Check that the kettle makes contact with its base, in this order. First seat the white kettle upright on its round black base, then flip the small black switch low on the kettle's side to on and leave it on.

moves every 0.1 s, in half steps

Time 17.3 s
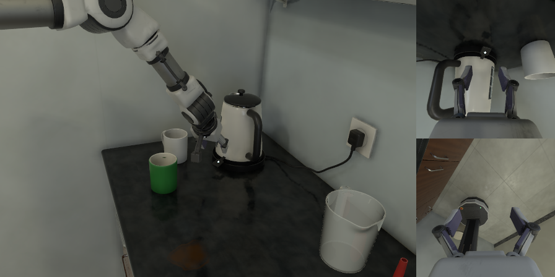C527 R464588192500600500460500408096e405487218 L506622482523579558407500537055e446519429

L477436448500498500540
L481452459500500500524
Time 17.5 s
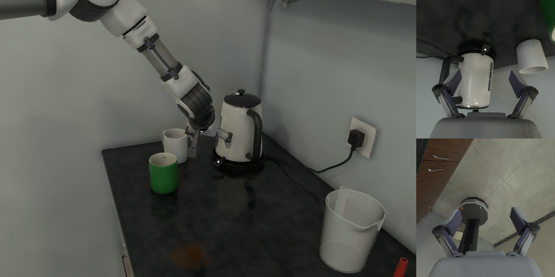C527 R464588192500600500460500408096e405487218 L504614475523578558407500536096e439513435

L485470474
L492486487
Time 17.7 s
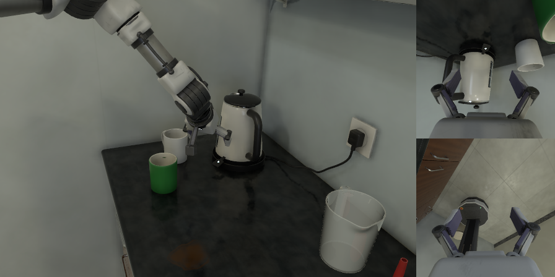C527 R464588193500600500460500408096e405487218 L503612473523579558407500537096e435512439

L495494495
hold
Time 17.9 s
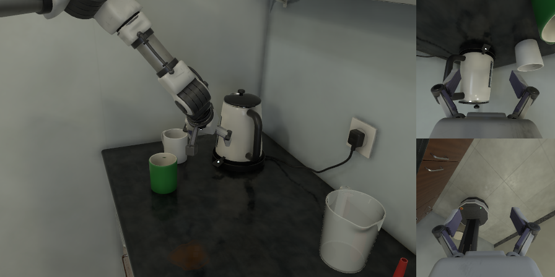C527 R464588192500600500460500408096e405487218 L503612473523579558407500536096e435512439

hold
hold
hold
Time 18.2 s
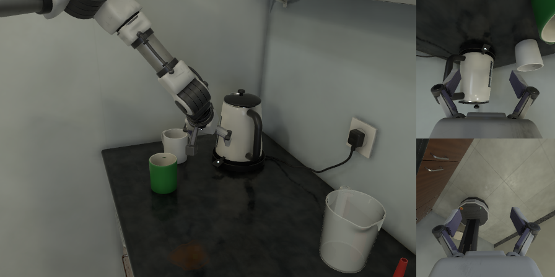C527 R464588193500600500460500408096e405487218 L503612473522579558407500536096e435512439

L492492499
L490492499
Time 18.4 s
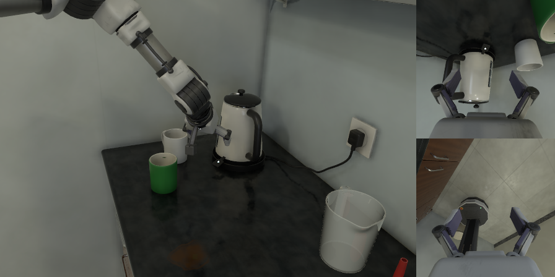C527 R464588193500600500460500408096e405487218 L502611473522579558407500536096e434512439

hold
hold
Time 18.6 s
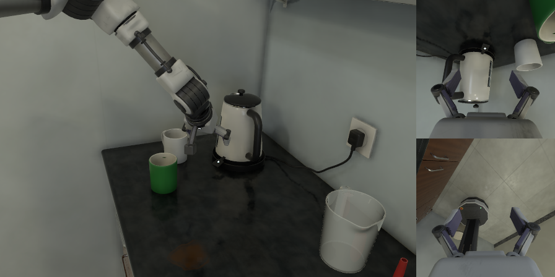C527 R464588193500600500460500408096e405487218 L502611473523579558407500536096e433512440

hold
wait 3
L494494499
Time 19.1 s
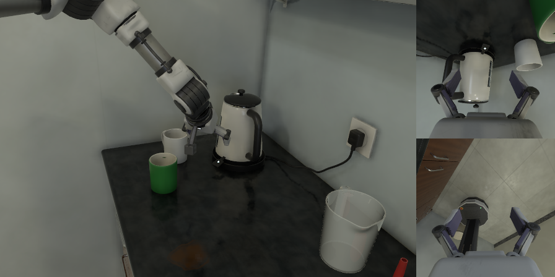C527 R464588192500600500460500408096e405487218 L502611473522579558407500536096e433512440

hold
hold
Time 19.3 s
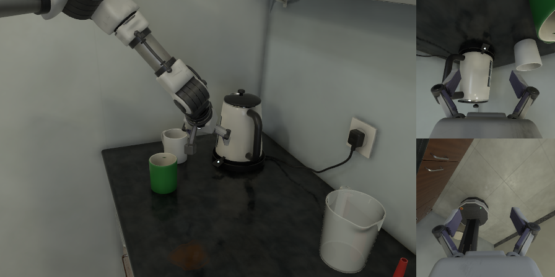C527 R464588193500600500460500408096e405487218 L502611473522579558407500536096e433512440

hold
hold
